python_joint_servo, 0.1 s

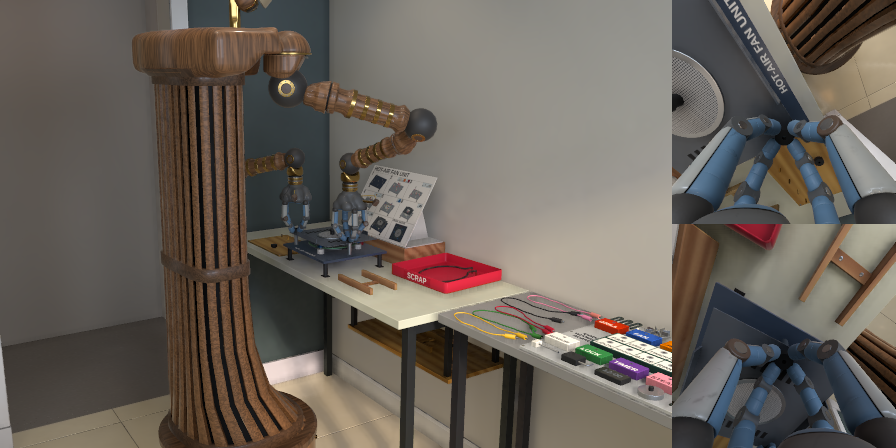R joints 40 78 -126 124 58 -69 -66, 446 -114 136, 0 0 -100, -94 35 0, 22, tips 0 -21 178, 21 0 178, -1 21 178, -20 0 178. L joints 77 41 -126 133 33 -104 73, 371 138 136, 0 0 -100, -99 -14 0, 21, tips 0 21 179, 21 1 178, 1 -20 179, -21 0 179. Torso joints 551. Base. Camera -1233 -2184 789, 60 77 -22, 79 -61 0
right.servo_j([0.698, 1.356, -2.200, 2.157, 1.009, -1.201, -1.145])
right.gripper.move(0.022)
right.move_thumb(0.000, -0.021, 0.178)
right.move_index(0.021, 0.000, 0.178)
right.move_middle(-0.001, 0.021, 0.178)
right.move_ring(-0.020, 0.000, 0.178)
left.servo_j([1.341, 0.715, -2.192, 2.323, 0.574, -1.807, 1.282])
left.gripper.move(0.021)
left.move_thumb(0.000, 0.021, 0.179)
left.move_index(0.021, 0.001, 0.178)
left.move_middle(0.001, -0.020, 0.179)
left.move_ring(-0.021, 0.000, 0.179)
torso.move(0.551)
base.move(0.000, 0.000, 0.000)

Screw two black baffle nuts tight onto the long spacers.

right.servo_j([0.768, 1.258, -2.146, 2.157, 0.974, -1.305, -0.755])
right.gripper.move(0.007)
right.move_thumb(0.000, -0.010, 0.173)
right.move_index(0.007, 0.000, 0.171)
right.move_middle(0.000, 0.005, 0.170)
right.move_ring(-0.006, 0.001, 0.170)
left.servo_j([1.223, 0.837, -2.183, 2.322, 0.657, -1.712, 0.929])
left.gripper.move(0.007)
left.move_thumb(0.000, 0.008, 0.172)
left.move_index(0.005, 0.000, 0.169)
left.move_middle(-0.001, -0.003, 0.169)
left.move_ring(-0.004, 0.000, 0.169)
torso.move(0.552)
